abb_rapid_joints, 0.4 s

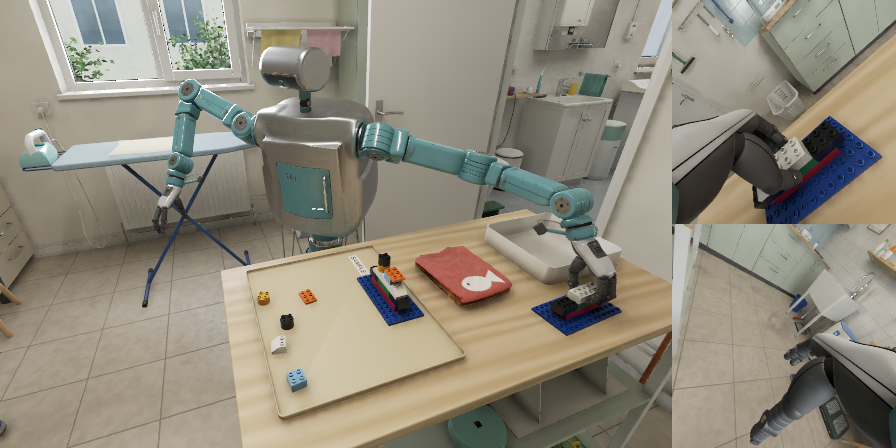R joints 48 117 -85 131 11 -14 82, 321 -468 -5, 0 0 -100, 100 0 0, 96, tips 15 -12 123, 21 106 124, 4 106 125. L joints 142 110 -119 59 77 -53 -2, 296 822 52, 0 1 -100, -69 -72 -1, 25, tips 15 -23 124, 21 -64 124, 5 -64 124. Torso joints 197. Base. Camera 1133 554 604, -80 -36 -47, -40 92 -1
T_ROB_R: MoveAbsJ [48.3,116.5,-84.8,130.7,10.6,-14.4,82.0], vmax, fine, tool0;
T_ROB_R: g_MoveTo 96.0;
T_ROB_R: Set_thumb [15.0,-12.0,123.1];
T_ROB_R: Set_index [21.2,105.6,124.3];
T_ROB_R: Set_middle [4.0,106.3,125.3];
T_ROB_L: MoveAbsJ [142.0,110.5,-119.2,59.1,76.5,-52.5,-2.2], vmax, fine, tool0;
T_ROB_L: g_MoveTo 25.3;
T_ROB_L: Set_thumb [14.6,-23.5,124.2];
T_ROB_L: Set_index [21.0,-63.5,124.5];
T_ROB_L: Set_middle [4.7,-64.0,123.7];
Set_torso [196.9];
Set_base [0.0,0.0,0.0];

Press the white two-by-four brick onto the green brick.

T_ROB_R: MoveAbsJ [48.4,116.7,-84.9,130.7,10.5,-14.2,82.1], vmax, fine, tool0;
T_ROB_L: MoveAbsJ [140.2,111.2,-115.5,60.7,75.7,-54.6,-1.8], vmax, fine, tool0;
T_ROB_L: g_MoveTo 10.3;
T_ROB_L: Set_thumb [18.3,-54.8,113.2];
T_ROB_L: Set_index [20.2,-46.0,118.2];
T_ROB_L: Set_middle [4.1,-55.4,121.3];
